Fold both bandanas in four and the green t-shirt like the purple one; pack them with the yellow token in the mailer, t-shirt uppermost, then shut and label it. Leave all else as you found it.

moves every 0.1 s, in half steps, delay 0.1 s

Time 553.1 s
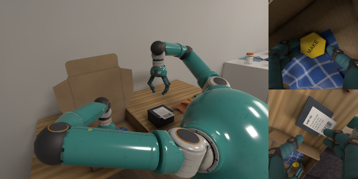C523 R522591449500600500588500453040t500471645i512528646m488528646e573552500 L454636395501600500401501512056t500537645i512464647m488464647e445563323

L500482500
L500474500
L500466500
L500460500
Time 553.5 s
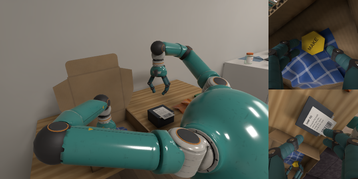C523 R522591449500600500588500453040t500471645i512528646m488528646e573552500 L454633395501600500401501512056t500537645i512464647m488464647e445561323

L500454500
L500448500
L500456500
L500478500
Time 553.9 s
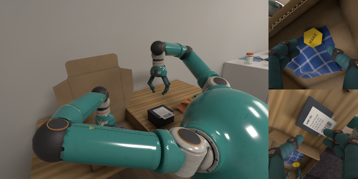C523 R522591449500600500588500453040t500471645i512528646m488528646e573552500 L454623395501600500401501512056t500537645i512464647m488464647e446558322

hold
hold
hold
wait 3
Rt500499500i500501500m500501500 L500496500t500495500i500505500m500505500
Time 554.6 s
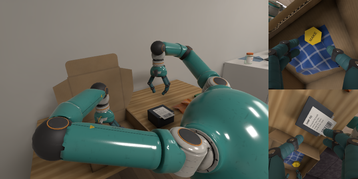C523 R522591449500600500588500453040t500471645i512528646m488528646e573552500 L454620395501600500401501512056t500537645i512464647m488464647e447557321

R501500502 L501490502
R500500504 L505480504499502503500t500495500i500505500m500505500
R498500505500498500500 L508472507t500499500i500501500m500501500
R499500507 L514462508t500492499i500507499m500506499
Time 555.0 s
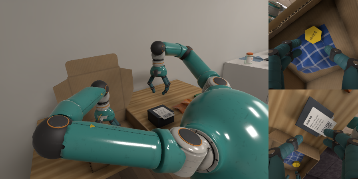C523 R522591449500600500589500454041t500470645i512529646m488529646e574552500 L455617396500600500401500513047t500532645i512468647m488468647e447557322

R499502507 L517456511500502500500t500498500i500503500m500503500e509476511
R500502509500498500500 L522458515500504500500t500492498i500508498m500507499
R501502511 L526462518500504500500t500502500i500499500m500500501
R500502512500498500500 L535464522500506500500m500499500
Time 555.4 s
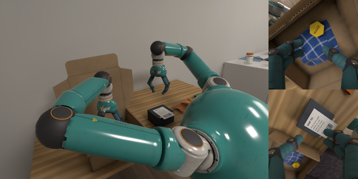C523 R523591451500600500589500455041t500470645i512529646m488529646e574553500 L459608399499600500401499515035t500526644i512474646m488473646e449552325

R499502510500498500500 L541466525500506500500t500504501
R500502509500496500500 L546470529500506500500
R500502509 L550474532500506500500m500499500
R501502511500498500500 L552478533500506500500
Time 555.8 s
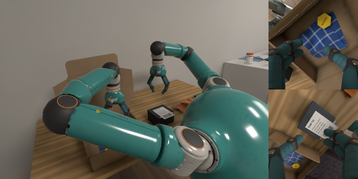C523 R522592453500600500590500457041t500470645i512529646m488529646e576554501 L468601404499600500402499519041t500530645i512471647m488472646e450548331

R501502511500496500500 L554480532500506500500
R500502509 L552484533500508500500e515476544
R500502509500496500500 L550488532499508498500
R501504511 L550492532499506498500
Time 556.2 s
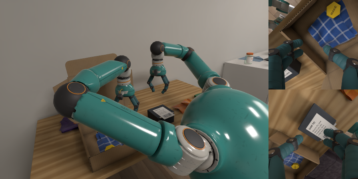C523 R523592455500600500591500459041t500470645i512529646m488529646e577554502 L479597411499600500403499525042t500530645i512471647m488471646e453544341

R500504512500498500500 L550494532500504500500
R500502512500496500500 L552492531500506500500
R500502509 L552492531502506499500
R500502509 L550494532502506499500
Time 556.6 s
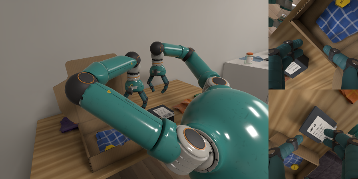C523 R523593458500600500592500461041t500470645i512529646m488529646e578555502 L490595418499600499404500529042t500530645i512471647m488471646e456541351

R501502511500498500500 L550496532500506500500
R501504511 L551496534500506500500
R501504511500498500500 L551496534500504500500
R500502509501498502500 L549498530500504500500
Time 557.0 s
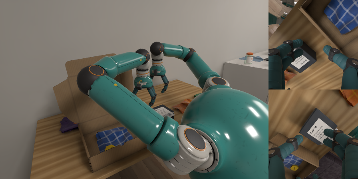C523 R523594460500600500593500462041t500470645i512529646m488529646e580556503 L501594425499600500405499533042t500530645i512471647m488471646e461539361

R499502507501498502500 L545498528502506499500
R501502506500498500500 L536498523
R500502504 L529500518500502500500e512510530
R499500503500498500500 L518500513500502500500e505516525
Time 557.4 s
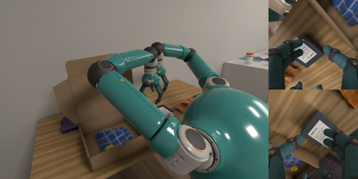C523 R523594462500600500593500463041t500470645i512529646m488529646e581557503 L510594431499600500406499535042t500530645i512471647m488471646e467537370

R499500503 L511500508e503508514
L505500504
hold
hold
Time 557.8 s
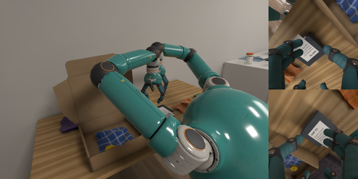C523 R523594462500600500593500464041t500470645i512529646m488529646e581557503 L512594432499600500407499536042t500530645i512471647m488471646e468539373

hold
B500500497
B500500489
B500500477
B500500465
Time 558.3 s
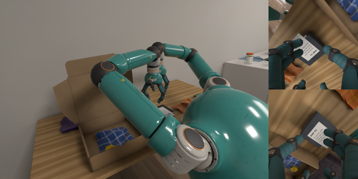C523 R525594463500600500593500462041t500470645i512529646m488529646e583557503 L514594434499600500408499538042t500530645i512471647m488471646e468539375

B500500454
B500500444
B500500436
B500500430
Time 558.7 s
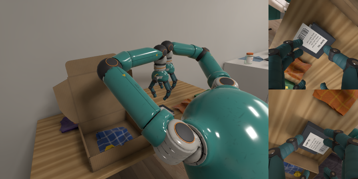C523 R540594469500600500586500449041t500470645i512529646m488529646e601557501 L524594442499600500414499551042t500530645i512471647m488471646e470539389

B500500426
B500500423
B500500421
B500500423
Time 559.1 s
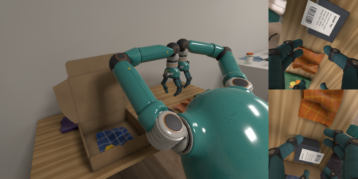C523 R564594475500600500573500431041t500470645i512529646m488529646e630557492 L543594452499600500428499569042t500530645i512471647m488471646e478539411

B500500427
B500500433
B500500440
B500500449
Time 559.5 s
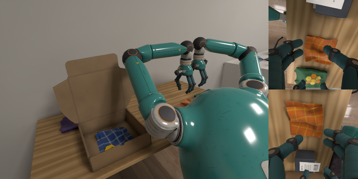C523 R587594475500600500556500417041t500470645i512529646m488529646e656557478 L561594457499600500444499583042t500530645i512471647m488471646e490539432

B500500459
B500500470
B500500482
hold
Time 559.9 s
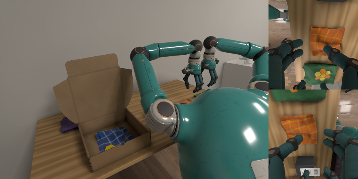C523 R599594473500600500547500412041t500470645i512529646m488529646e670557466 L572594458499600500454499589042t500530645i512471647m488471646e499539442

hold
R500506500t500502500i500499500m500499500 L500506500t500499500i500502500m500501500 B500500500
R500514500500498500500t500503500i500498500m500498500 L500514500t500498500m500502500
R500526500t500512497i500491498m500491498 L501526497t500489497i500509498m500509498
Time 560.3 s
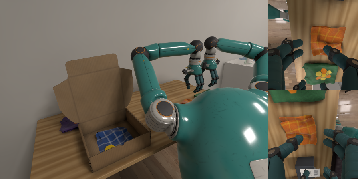C523 R600595473500600500546500411040t500471645i512529646m488529646e671557465 L572595458500600501454499589041t500530645i512472647m488472646e500539443

R499538498500496500500t500502500i500499500m500499500 L500536496t500497500i500502500m500502500
R497546499500496500500t500511497i500492498m500492498 L500546496t500488497i500510498m500509498
R498550501500496500500t500496501i500501501m500501501 L501550497t500503502i500498501m500499501
R498550501500496500500 L501548497499498498500i500498501m500498501
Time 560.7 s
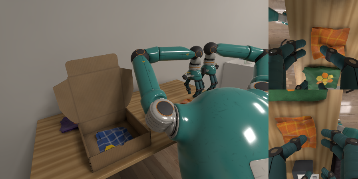C523 R600603473500600500549500413025t500480644i512523645m488522645e672560466 L572603457499600501454499589024t500520643i512479645m488479645e499542445

R499550498500494500500 L501550497t500506502
R499550498500494500500 L501550497
R499552498500496500500e505514502 L501550497i500499500
R500552500500496500500e501512502 L501550497
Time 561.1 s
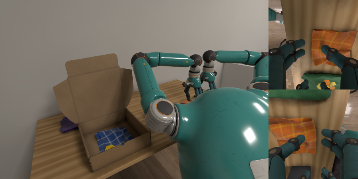C523 R599614472500600500552500415033t500474645i512525646m488525646e673565467 L573614457500600500453500588033t500526646i512476647m488475646e499547448

R498550501500494500500 L501550497
R497550499 L500550500
R497550499501496502500 L500550500
R500548500501496502500 L502546499
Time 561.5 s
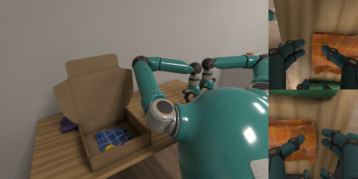C523 R599625472500600500555500416033t500474645i512525646m488525646e673568468 L573625456500600500453500589034t500526646i512475647m488475646e500552450

R500542500500496500500 L502542499
R500530500 L500530500
R497518499500498500500 L497518499
R499508498 L499508498
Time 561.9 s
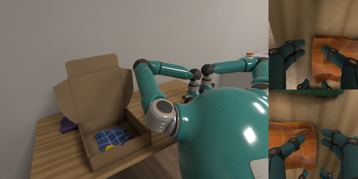C523 R599633472500600500557500418033t500474645i512525646m488525646e673572469 L573633456500600500453500588034t500526646i512475647m488475646e501556452

hold
hold
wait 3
L501498502
hold
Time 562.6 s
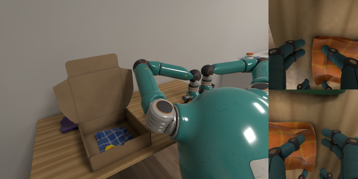C523 R599634472500600500557500418033t500474645i512525646m488525646e673573469 L573633456500600500453500588034t500526646i512475647m488475646e501557453

hold
hold
R498506501 L500506500
R498516501 L500516500
R497522499 L499524498
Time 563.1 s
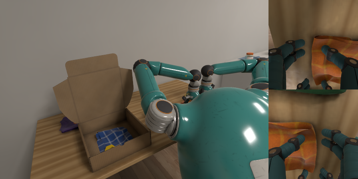C523 R599635472500600500557500418033t500474645i512525646m488525646e673573469 L573634456500600500453500588034t500526646i512475647m488475646e501557453

R499524498 L500524500
R499520498 L500520500
R500512500 L500512500
L499510498
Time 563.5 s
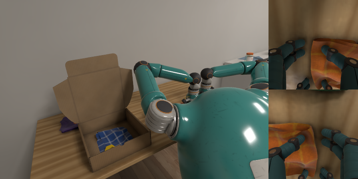C523 R598639472500600500557500418033t500474645i512525646m488525646e673575470 L573638456500600501453499588033t500525645i512475647m488475646e501559454

Rt500500501 L500508500
L500506500
L500504500t500501501
Rt500499501
Lt500502501
R502504499
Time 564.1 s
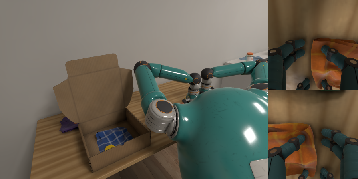C523 R598639472499600501557501418033t500474646i512525646m488525646e673576469 L573638456500600501453499588033t500526645i512475647m488475646e502559454

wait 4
R500504500t500505500i500495500m500496500 Lt500496500i500505500m500505500
R499504503 L499504503t500495500
R499504503t500505500m500495500 L497504504i500505500
R499504503t500505500i500495500m500495500 L497506504t500495500i500505500m500505500
R499504503t500505500m500496500 L497504504t500496500i500505500
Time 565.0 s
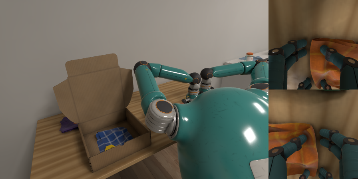C523 R598639473499600501557501418025t500478646i512521646m488521646e673576470 L572638457500600501453499588026t500522645i512479647m488480646e501559454

R499504503t500505500i500495500m500495500 L497504504t500496500i500505500m500505500
R499504503t500505500i500495500m500495500 L497504504t500496500i500505500m500505500
R497504504t500505500i500495500m500495500 L497504504t500496500i500505500m500505500
R497502504t500505500i500495500m500495500 L497506504t500496500i500505500m500505500
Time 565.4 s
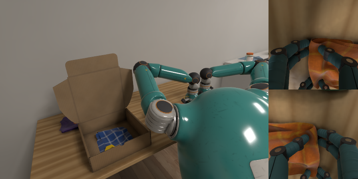C523 R597639473499600500557501418015t500483645i512515646m488515646e672576470 L572638458500600501453499588016t500518645i512485647m488485647e501560453

R499504503t500505500i500495500m500495500 L497506504t500496500i500506500m500505500
R497504504t500505500i500495500m500495500 L497504504t500496501i500506500m500506500
R497504504t500503500i500494500m500494500 L496506505t500501500i500507499
R498504505t500499500i500494500m500493500 L496506505t500501500i500507499m500507499
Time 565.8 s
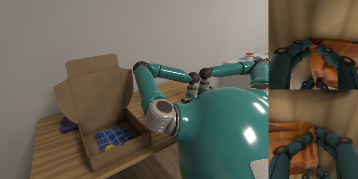C523 R597639474500600500557500418006t500488646i512511647m488512647e671576471 L572638459500600501453499589010t500515646i512489648m488488647e500560453

R498504505t500499500i500493499m500492499 L494506506i500507499m500502499
R498504505i500492499m500491499 Li500507499
Ri500492499m500491499 L496504505t500499500i500502499m500502499
Rt500512495i500490495m500489495 Lt500489495i500509495m500511496
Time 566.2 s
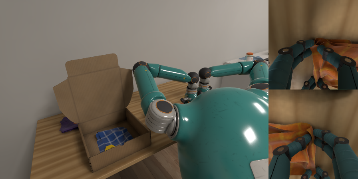C523 R596639475500600500557500418003t500487646i512507648m488507648e671576471 L571638459500600501454499589007t500517646i512494648m488490647e500560453

Rt500523489i500482490m500482490 Lt500479490i500516491m500518492
Rt500531483i500476486m500477486 L498506501t500473485i500521488m500522489
Lt500478488
Lm500515492
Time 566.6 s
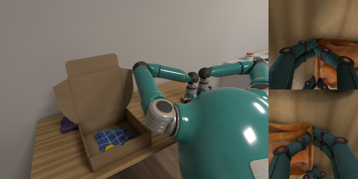C523 R596639475500600500557500418000t500488646i512506648m488504647e671576471 L571638460500600501454499589000t500509642i512498645m488498644e500560453

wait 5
R501498502 L498500501
R501492502 L498496501
R500486504500502500500 L497488504
R498480505 L497480506
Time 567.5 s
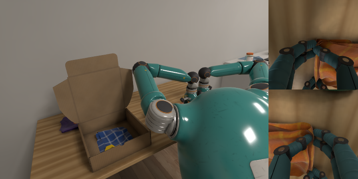C523 R596638475500600500557500418000t500489645i512508648m488504647e671576471 L571637460500600500454500589000t500508642i512498645m488499643e500560453

R497476506500502500500 L497476506
R498474505500502500500 L497476506m500510495
R499474503500504500500 L497476504
R499474503 L497476504498498501500i500520489
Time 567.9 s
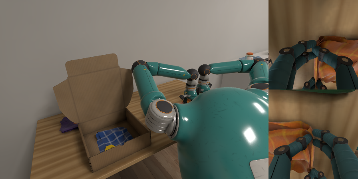C523 R596633476500600500555500417000t500488646i512505647m488504647e670574471 L570633461500600500453500589000t500506642i512498645m488503642e498558452

R500476504500502500500 L496476505
R498476505500502500500 L497476506t500482490m500510494
R499482503499502498500 L497482504
R499488503499502498500 L499490503
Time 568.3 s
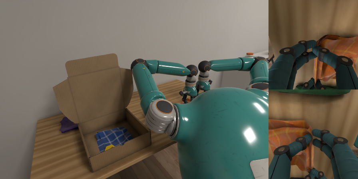C523 R596628477500600500554500416000t500488646i512505647m488504647e670572471 L570627462500600500453500588000t500506642i512498646m488504642e498556451

L500496500t500481489m500511494
R500498500 L500498500
hold
hold
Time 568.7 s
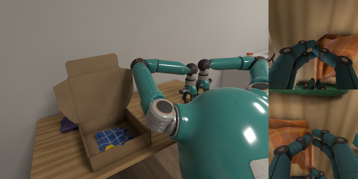C523 R596626477501600499553499415000t500489646i512506647m488504647e669571471 L570626462500600500453500588000t500506642i512498646m488504642e498555451

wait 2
R501498502 L498498501
R499494503501500502500 L499494503
R497486506503502501500 L498486505502500499500
R497480506503502501500 L495480507503500501500
R495474507504502503500 L492474511
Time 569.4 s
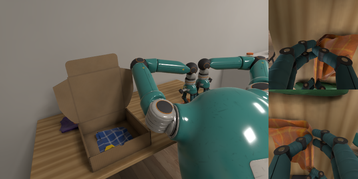C523 R595625478500600500553500415000t500489646i512505647m488504647e669571471 L569624463500600500453500588000t500506642i512498646m488504642e497554451

R494470510504502503500 L493470513504500503500
R495466512504502503500 L493468513
R494466510504502503500 L492466511504500503500
R494466510504502503500 L494466510505500502500
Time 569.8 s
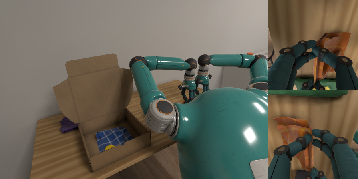C523 R594618480498600503552503414000t500489646i512506648m488504647e669569471 L568618465499600502453497588000t500506642i512498646m488504642e496551449

R494466510504502503500e492480498 L494466510
R494464510504502503500 L494466510504500503500
R493464508504502503500 L494464510504500503500
R493466508504502503500 L494464510504500503500
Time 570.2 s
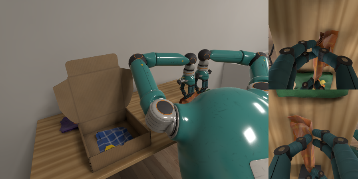C523 R593611482497600506550506414000t500489646i512506648m488504647e668565470 L567611468497600505453494588000t500506642i512498646m488504642e496548447

R495466507503502501500 L493466508
R495466507503502501500 L493466508504500503500
R494464506504502503500 L493464508
R494464506504502503500 L493464508504500503500
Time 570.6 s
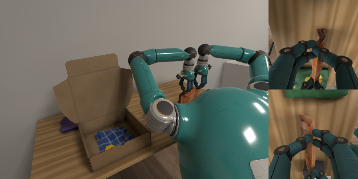C523 R592603484496600508549509413000t500489646i512506647m488504647e666562470 L565603470496600508453491588000t500506642i512498646m488504642e496544446

R494464506504502503500 L492464507
R494466506 L494466506504500503500
R493466504503502501500 L494468506
R495470503503502501500 L493470504503500501500
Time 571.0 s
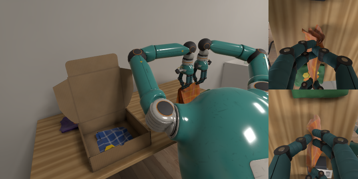C523 R590596485494599510547512413000t500489646i512506648m488504647e664560470 L564595471495599510453489588000t500506642i512498646m488504642e496541444

R495476503503502501500e495484496 L495476503503500501500
R497484502503500501500 L497484502e501486490
R498490501 L498490501
hold
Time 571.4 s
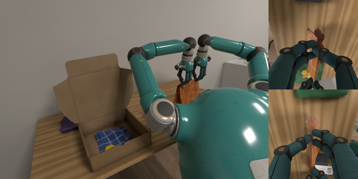C523 R589590486494599512547514413000t500489646i512506647m488504647e663557470 L563590472494599512454487588000t500506642i512498646m488504642e496539442

hold
hold
L500500500
hold
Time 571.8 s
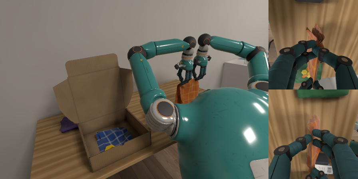C523 R589590486493599512547514413000t500489646i512506648m488504647e663557470 L562589472494599512453487588000t500506642i512498646m488504642e496538441

hold
hold
hold
hold
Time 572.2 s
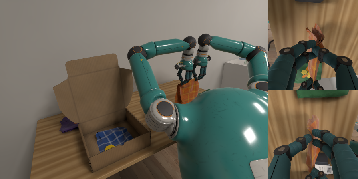C523 R589590486493599512547514413000t500489646i512506647m488504647e663557470 L562589472494599512453487588000t500506642i512498646m488504642e496538441

hold
hold
hold
hold
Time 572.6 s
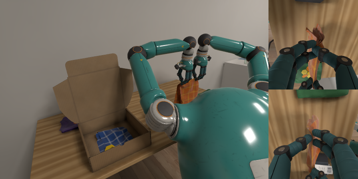C523 R589590486493599513547514413000t500489646i512506648m488504647e663557470 L562589472494599512453487588000t500506642i512498646m488504642e496538441

hold
hold
hold
hold
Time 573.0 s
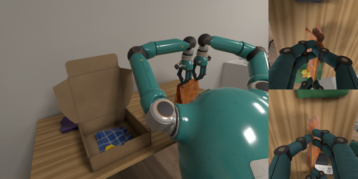C523 R589590486493599513547514413000t500489646i512506648m488504647e663557470 L562589472494599512453487588000t500506642i512498646m488504642e496538441

hold
hold
hold
hold
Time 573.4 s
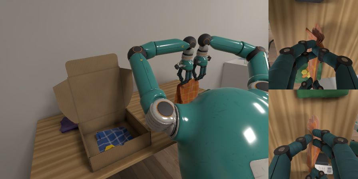C523 R589590486493599513547514413000t500489646i512506648m488504647e663557470 L562589472494599512453487588000t500506642i512498646m488504642e496538441

hold
hold
hold
hold
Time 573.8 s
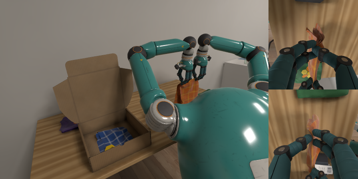C523 R589590486493599513547514413000t500489646i512506648m488504647e663557470 L562589472494599512453487588000t500506642i512498646m488504642e496538441

hold
hold
hold
hold
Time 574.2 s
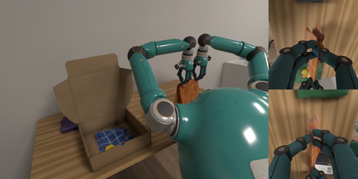C523 R589590486493599513547514413000t500489645i512506648m488504647e663557470 L562589472494599512453487588000t500506642i512498646m488504642e496538441

hold
hold
hold
hold
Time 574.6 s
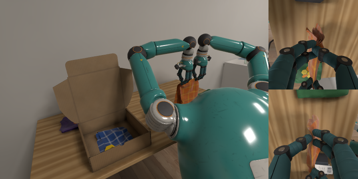C523 R589590486493599513547514413000t500489645i512506648m488504647e663557470 L562589472494599512453487588000t500506642i512498646m488504642e496538441

hold
hold
hold
hold
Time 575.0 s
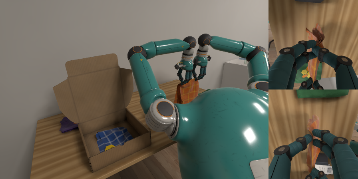C523 R589590486493599513547514413000t500489645i512506648m488504647e663557470 L562589472494599512453487588000t500506642i512498646m488504642e496538441

hold
hold
hold
hold
